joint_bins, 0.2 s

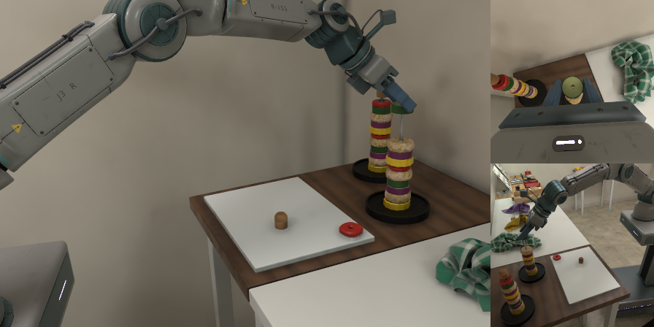R joints -31 56 -5 46 -26 41 -136, 815 336 238, 70 -1 -71, 0 -100 1, 42. Torso joints 541. Camera 395 -552 494, 11 93 -36, 99 -14 -6

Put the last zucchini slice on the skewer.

128 130 128 128 128 126 129 95 128
